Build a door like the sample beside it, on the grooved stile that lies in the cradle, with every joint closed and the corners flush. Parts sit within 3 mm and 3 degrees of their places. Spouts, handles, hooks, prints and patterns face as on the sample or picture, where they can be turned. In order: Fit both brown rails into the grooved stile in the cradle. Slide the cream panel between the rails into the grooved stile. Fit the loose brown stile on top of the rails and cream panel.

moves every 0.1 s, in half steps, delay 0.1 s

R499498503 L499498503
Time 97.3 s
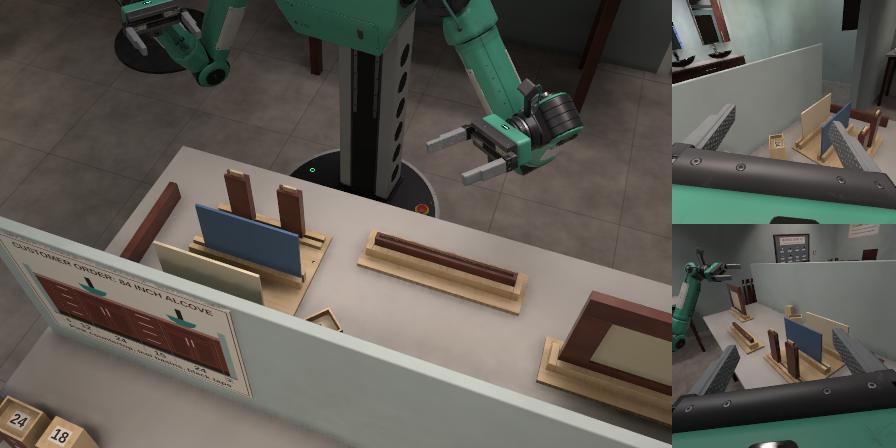C552 R414713536555506417417492445110e410791618 L543705439409508460464530588110e607773516

B499502504
B497508516
B494515531
B491521545
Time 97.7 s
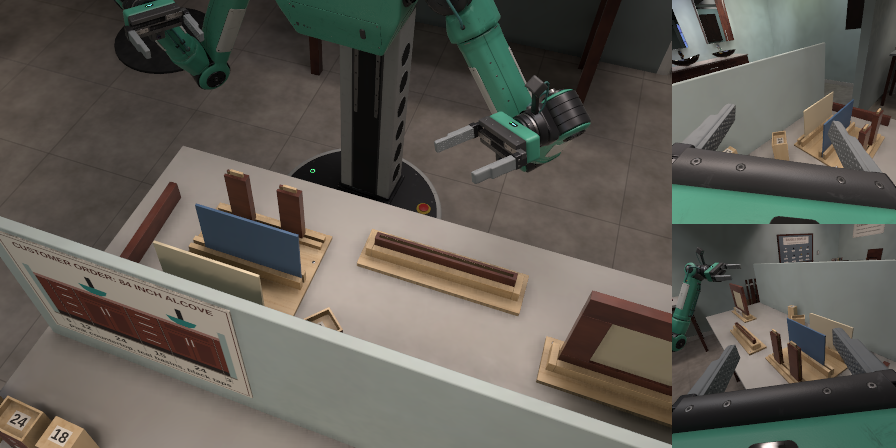C552 R418714532558506418419492442110e411791616 L550705440410508457461530587110e610773518

B488526556
B487530565
B486532568
B485532569
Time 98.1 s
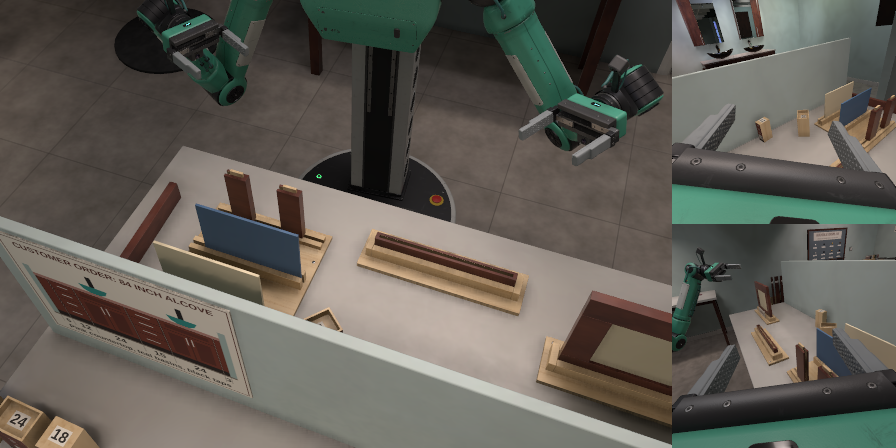C552 R447713516571507430431492428110e423791599 L593705449419508442446530579110e636773535

B486530565
B488526558
B491521546
B494515533
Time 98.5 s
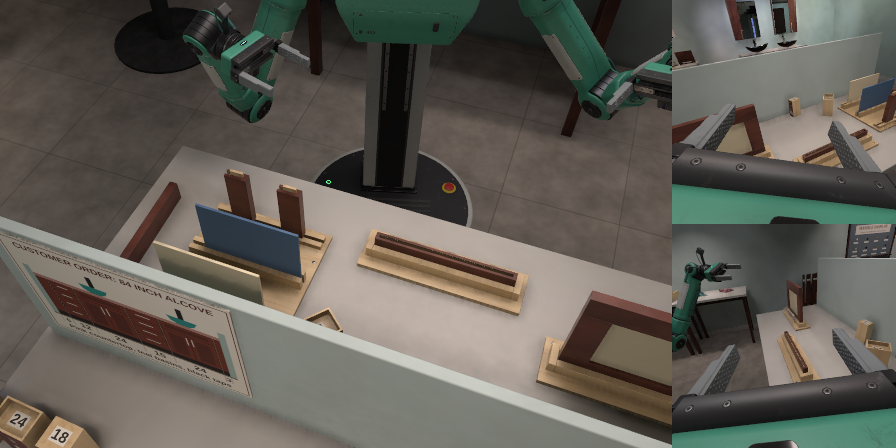C552 R480713506583507445445492417110e441791581 L637705468432508428432529567110e662773561

B497508517
hold
hold
hold
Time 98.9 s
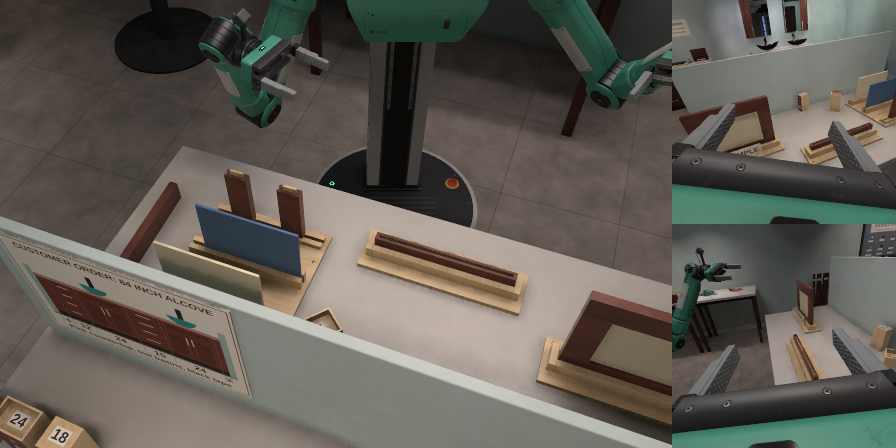C552 R487713504586507449449492414110e447791576 L645705473435508425429530564110e669773570

hold
hold
hold
hold
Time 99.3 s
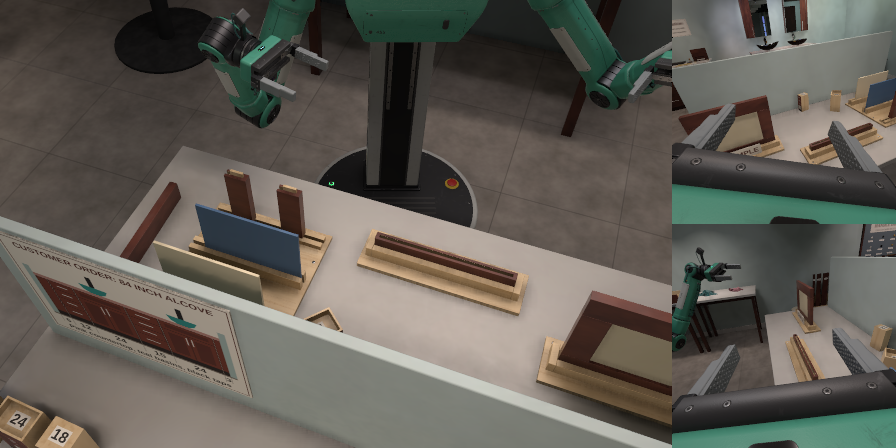C552 R487713504586507449449492414110e447791576 L645705473435508424429530564110e669773570

R484506486503508505470 L468504501502504499460
R471512469509514511500 L438512499505508497460
R461518456511518514500 L419514499508510497460
R456520452513522518500 L412516499510512496479
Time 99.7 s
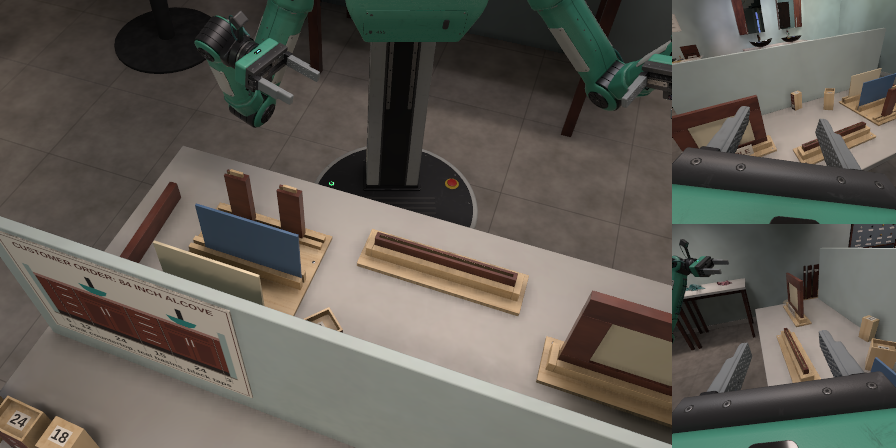C552 R483715499581514443444493418080e444789575 L636707472432511427432529568070e669774569

R453522452516526518500 L402520498508514495500e490500473
R453522452518526517500 L397522499508516495500e484500467
R452524454518526517500 L394522501511516495500e484498463
R454524458520528516500e466474479 L394522501510516494500e483496459
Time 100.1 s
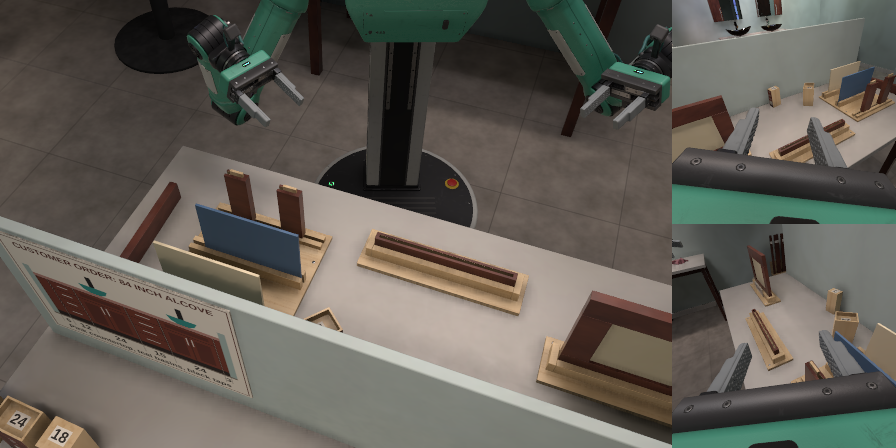C552 R473721487566532432430494429080e434784572 L614712471425518436441525577058e667773564

R458522463521528515500e469474477 L396522500510516494500e480496453
R459520465521526515500 L397522499510516494500e474496451
R462522470520526513500 L396522500509516492500e469496446
R464524473522526512500 L396524500509518492500e462496444
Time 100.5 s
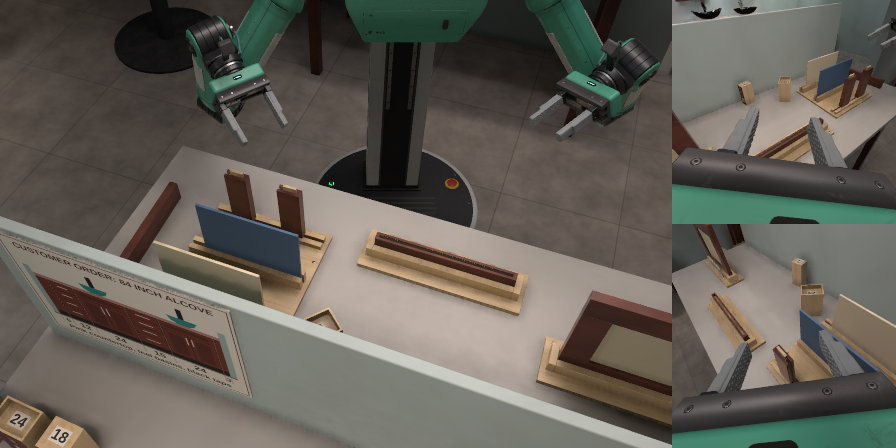C552 R464726478547550427418495443080e426777567 L591717470419527448452522585058e662773555

R465524477524526511500 L398524500509518492500e458496444
R466522479524526511500 L397524499509518492500e450496444
R470520483523524509500e471464476 L398522500509518492500e446494444
R473520487524524508500e453450485 L398524500508518490500e444492445
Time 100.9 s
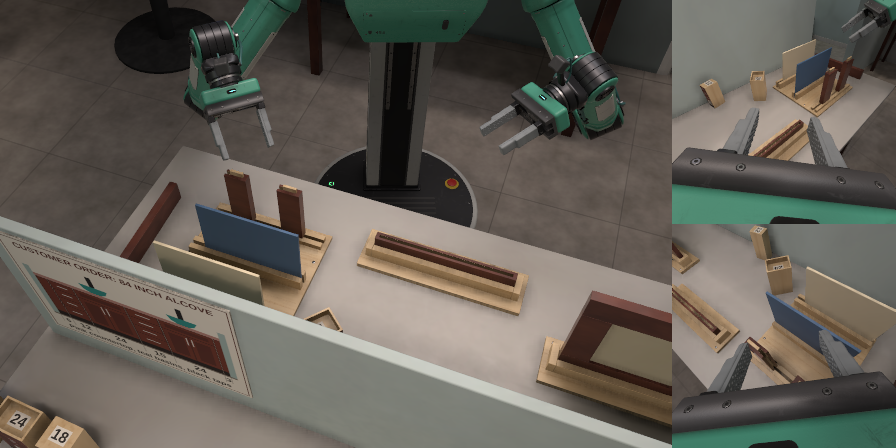C552 R456732472528566431409496460080e420771562 L567723469415535461466518592058e653772542

R475522490525526506500e439436493 L398524500508518490500e440490446
R478520495525526506500e442430494 L401524501508518490500e437488450
R480520498527526505500e449430490 L400526502507518489500e433486450
R481520500525524503500e458436489 L403526500507520489500e434484452
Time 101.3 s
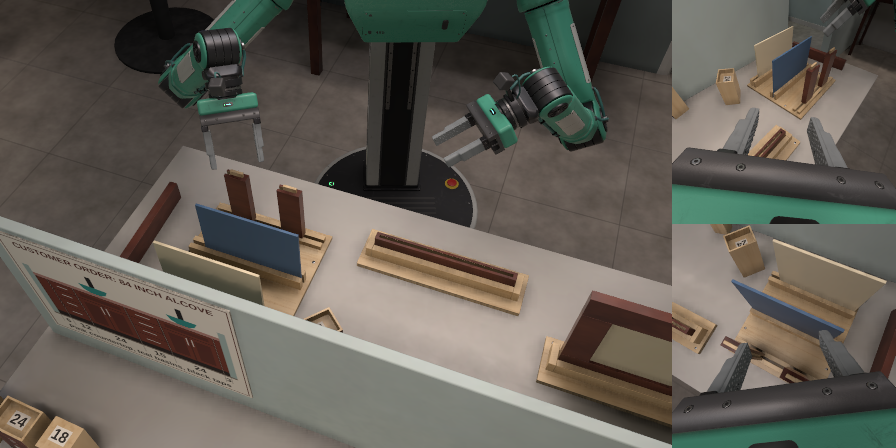C552 R450737470511580441402497478080e408758560 L544729469414544476480514597058e640770530

R483520503524524501500e465440486 L403526500507520489500e430480452
R488518507526524500500e473444484 L403526500506520487500e429476455
R491520513525524498500e479448482 L404528501505522485500e426472457
R492520514525524498500e483454485 L406530500505524485500e423468461
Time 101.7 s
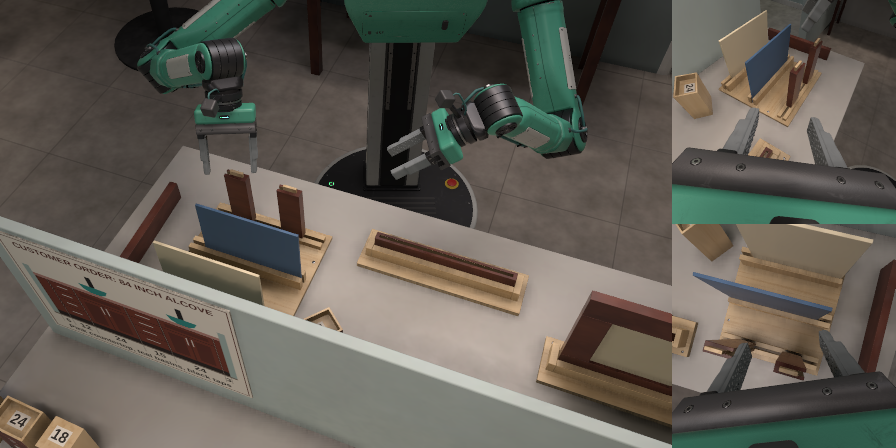C552 R447743470500591458400498497080e400744557 L521736468416554493498510600058e624765520

R495518518527524497500e488456484 L407534502507526484500e420464463
R498516520526524496500e489460486 L408536501505526482500e419460466
R501518523526526493500e489464490 L408538501504526483500e414456469
R503518527525526491500e489466493 L409538503502526485500e411454476
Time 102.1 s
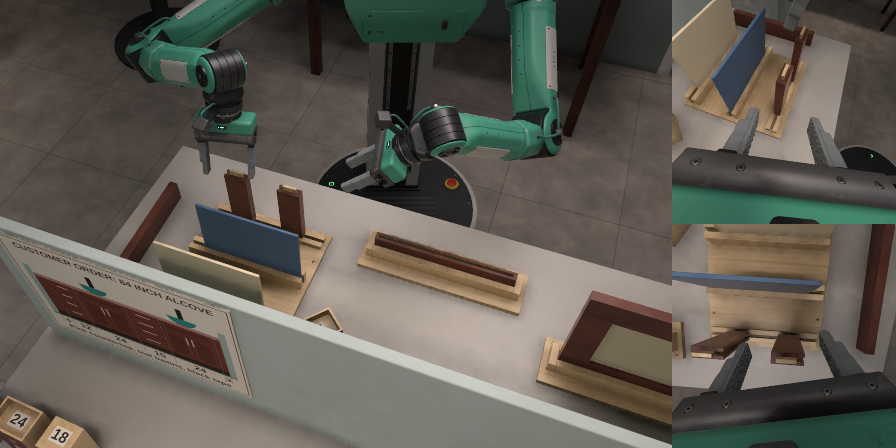C552 R445748474496597477401499516080e397734555 L500744467424564512519504598058e607757511

R504516528523522492500e491472496 L416542506500522486500
R505514527519518493500e495478496 L423544506499520487500
R508510523516516492500e494480499 L442540506499514491500
R507508519513514494500e494480499 L467532507500506496500
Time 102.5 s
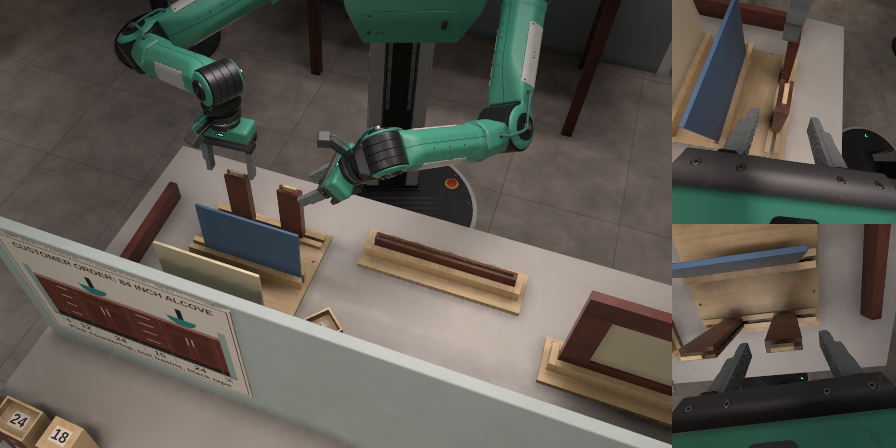C552 R445752480499600495405501532080e394727554 L481754468435572525536500593058e588748507

R506502513508508497500e496488500 L489518505
hold
R504498502
hold
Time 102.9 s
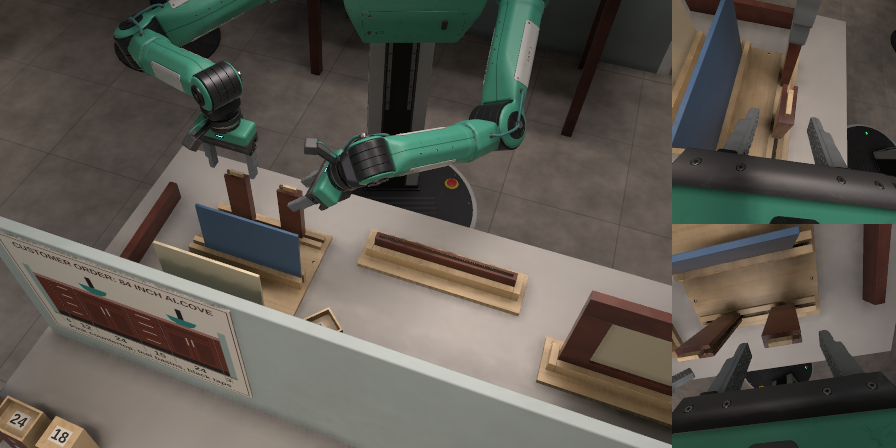C552 R446753482501600500407501537080e393724555 L478757468436572526537499593058e584747507

L501498502
hold
R504496502 L504496502
R505496504
L504496502
L502496503
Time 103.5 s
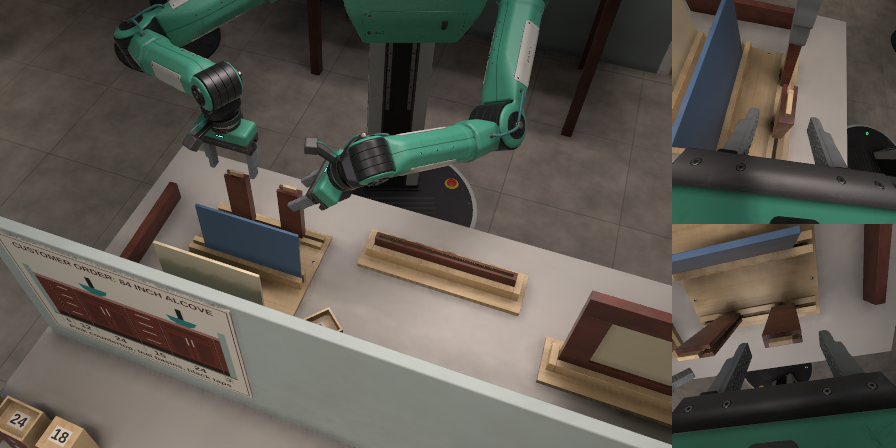C552 R446753482501600500407501537080e393724555 L478757468436572526537499593058e584747507

hold
hold
R504524502e496492505 L491518508
R504550502e493494511 L480540513
R503568501e499512510 L470554516
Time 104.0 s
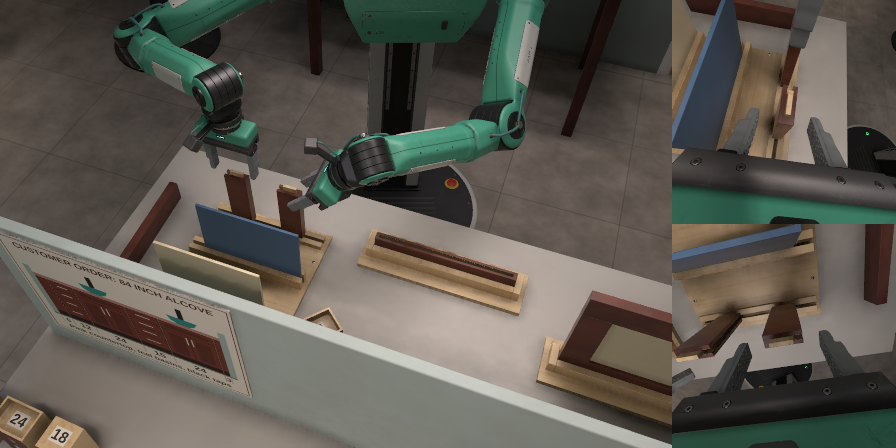C552 R446755482501600500407501537080e393723555 L477759469436572526537500593058e583748508

R503576501500500500481e503520508 L466558517500500500473
R503568501 L470552516
R503548501499500503500 L481538512498500501500
R504522502 L493518507
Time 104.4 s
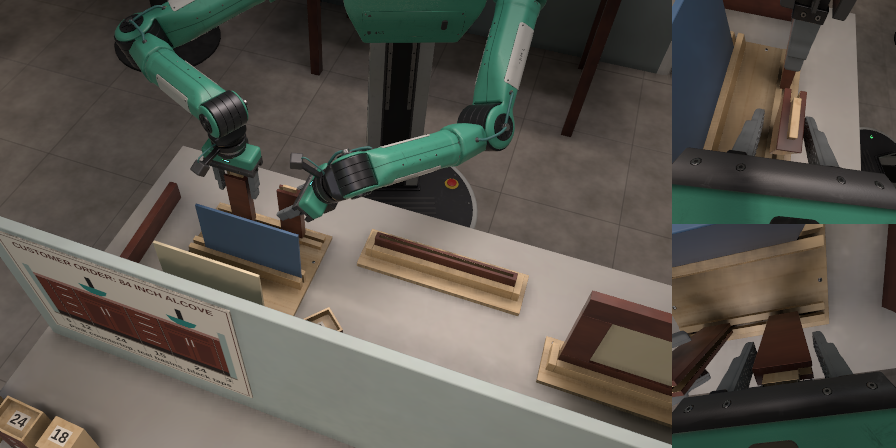C552 R446771482501600500407501537061e392726558 L470771472436572526537499593035e579752512

hold
hold
R501498502500500500460 L502496503500500500470
R501498502500500500460
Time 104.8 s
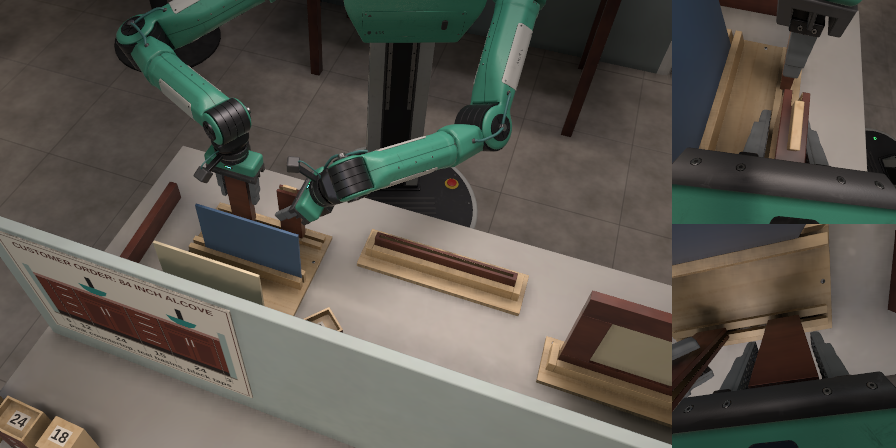C552 R447774482499600500407500537061e393727558 L469774473436572526537500593031e578753513

R501498502500500500460 L501498502
R501498502500500500490
R501498502500500500490
R503498501500500500490
hold
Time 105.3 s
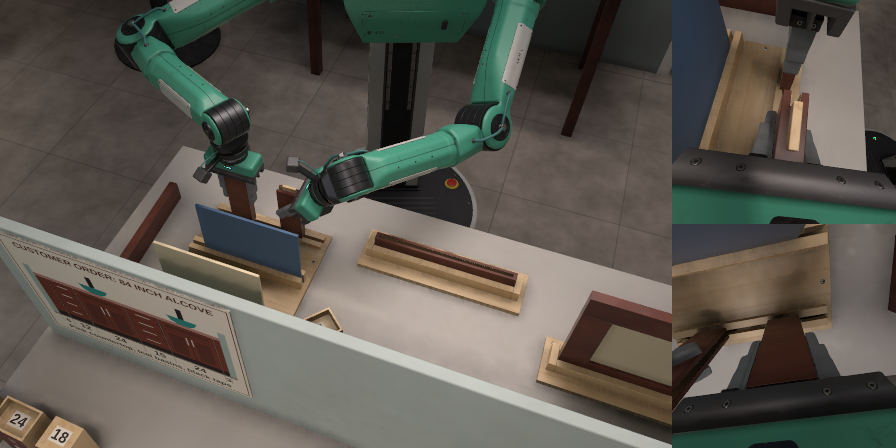C552 R447774482500600500407500537049e393727558 L469774473436572526537500593019e578752513

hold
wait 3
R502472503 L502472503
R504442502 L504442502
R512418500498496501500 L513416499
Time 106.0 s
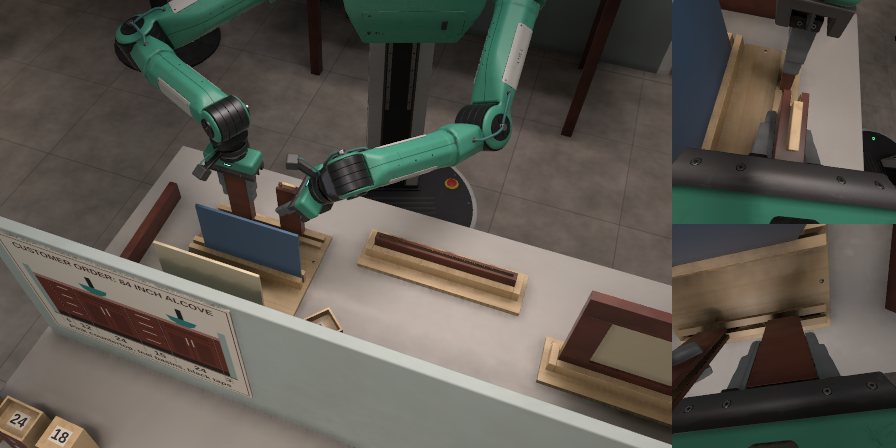C552 R447770481500600500407500537049e393726557 L469770473436572526537500593019e578752512

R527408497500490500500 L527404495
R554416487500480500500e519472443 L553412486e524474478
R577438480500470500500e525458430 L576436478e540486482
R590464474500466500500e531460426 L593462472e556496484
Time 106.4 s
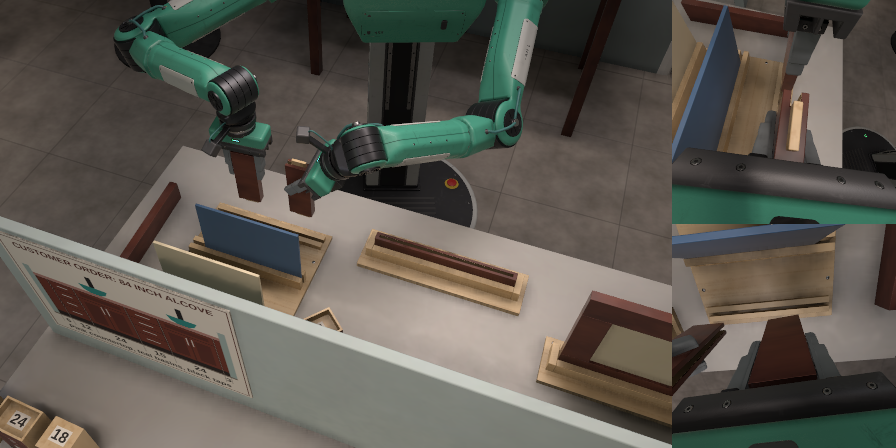C552 R455752479500600500403500526050e395721550 L477752470436572526537500593019e582746507

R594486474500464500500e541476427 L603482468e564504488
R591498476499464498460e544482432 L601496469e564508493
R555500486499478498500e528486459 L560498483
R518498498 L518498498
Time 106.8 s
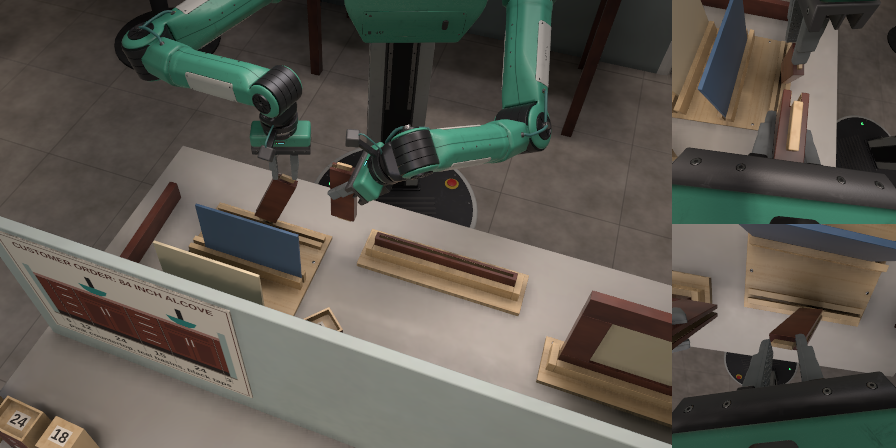C552 R474750474500600500400500499017e403715534 L498749463436572526537500593019e596747505

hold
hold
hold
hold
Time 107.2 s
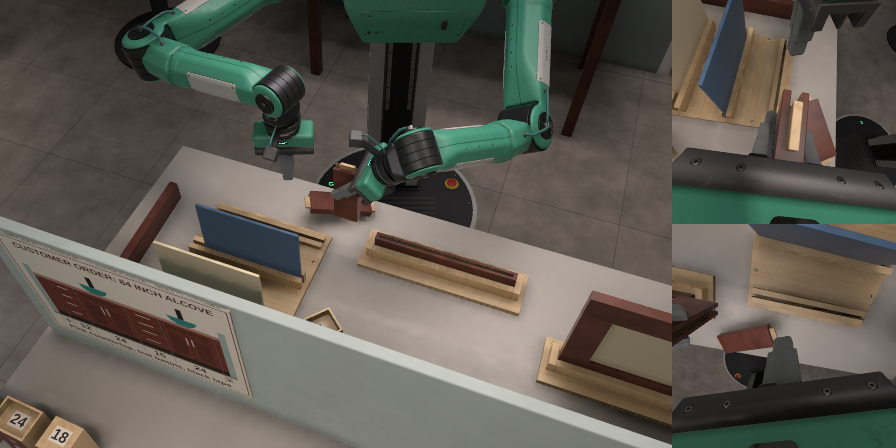C552 R474750474500600500400500499000e404714533 L498749463436572526537500593019e598747505

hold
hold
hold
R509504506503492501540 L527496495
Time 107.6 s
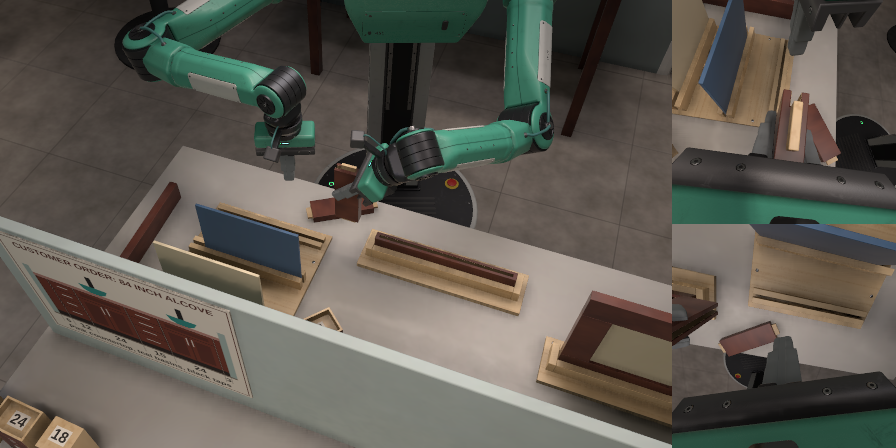C552 R475750474500600500400500499000e404714533 L499749463436572526537500593019e598747505

R517510513507482500540 L556496484
R527516516510474501540e518500479 L581498475
R530520517513468501540e517488478 L593498472
R531520519514464503534e522488472 L601498469
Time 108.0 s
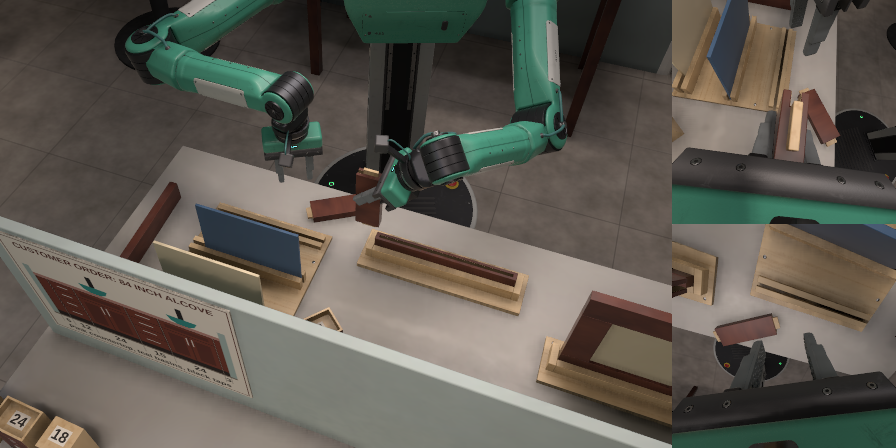C552 R478753476499600506401500483056e406714531 L512749459436572526537500593019e605747504

R531520519514466503500e524486471 L603498468
R531522519512466504500e526484470 L603500468
R529520520513464506500e527480469 L601498469
R529522520513464506500e533478465 L603500468
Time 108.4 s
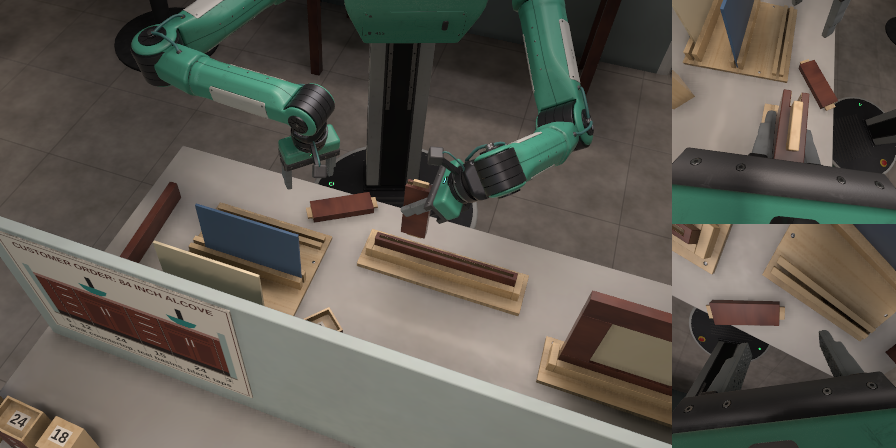C552 R485758480493599515409500457080e410711525 L534749452436572526537499593019e619747505

R530520517511466507500e534474464 L603502468
R528522518510466508500e537480465 L601502469e561472499
R528520518511466510500e540490465 L603502468e562462501
R528520518511466510500e544482465 L600502468e546470502
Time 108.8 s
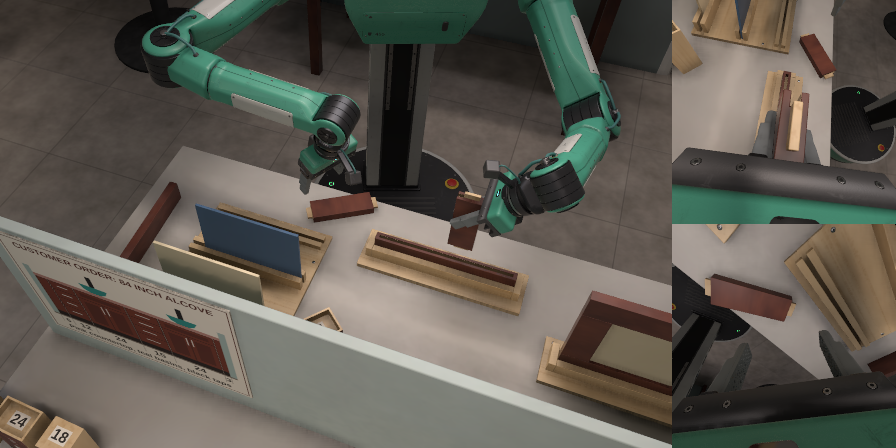C552 R491763483482596521424500435080e417705518 L557749444436572526537499593019e632744506

R528522518511464510500e546478464 L593504472e540472500
R526520515508466509500e549472465 L573500477e537468498
R526520515506466510500e550478466 L550500485e522474498
R526520515507466512500e552486467 L525504494
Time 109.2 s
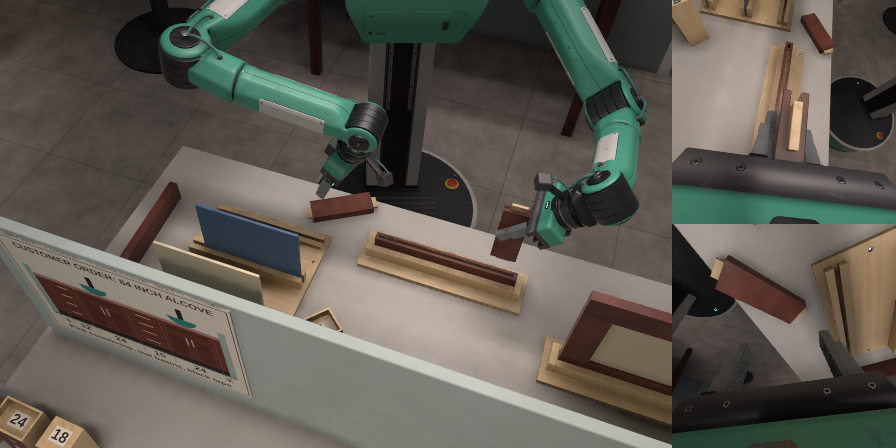C552 R496768487468593521444500417080e427700510 L576750438436572526537499593019e643738507

R526522515507464512500e561476466 L507504500
R526522515506464513500e561482469
R526520515504466514500e560482472
R526522515504466514500e566480473
